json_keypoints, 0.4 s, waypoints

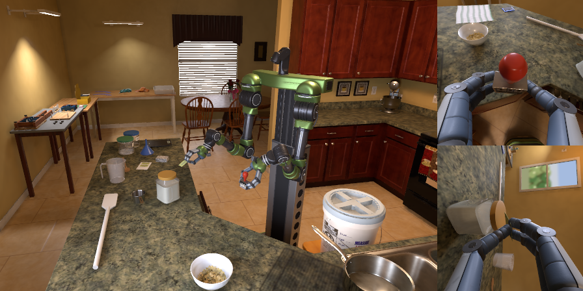R 605 -225 1144, 98 0 -22, 22 0 98, 0, tips 0 -5 143, 12 6 146, -12 6 146. L 564 231 1159, 76 -4 -64, -6 -100 0, 43, tips 0 30 144, 12 -30 146, -12 -30 146. Base. Camera 1543 1169 1859, -61 -71 -35, -76 65 1
{"right": {"points": [487.8, -224.6, 1170.9, 602.6, -225.0, 1134.5, 607.0, -224.9, 1154.0], "thumb": [0.0, -5.0, 143.4], "index": [11.5, 5.9, 145.7], "middle": [-11.5, 6.0, 145.7]}, "left": {"points": [472.2, 236.8, 1236.1, 562.0, 199.8, 1158.9, 565.8, 263.1, 1159.0], "thumb": [0.0, 30.3, 144.4], "index": [11.5, -30.3, 146.3], "middle": [-11.5, -30.2, 146.4]}, "base": [0.0, 0.0, 0.000]}

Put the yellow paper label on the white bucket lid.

{"right": {"points": [489.4, -223.7, 1170.5, 604.1, -224.1, 1134.0, 608.6, -224.1, 1153.5], "thumb": [0.0, 13.2, 134.0], "index": [11.5, -17.0, 131.8], "middle": [-11.5, -16.8, 131.8]}, "left": {"points": [576.1, 359.4, 1141.5, 648.5, 301.2, 1061.8, 668.2, 345.5, 1062.1], "thumb": [0.0, 1.3, 134.3], "index": [11.5, -5.8, 139.1], "middle": [-11.5, -5.7, 139.2]}, "base": [-0.2, -0.1, 0.000]}
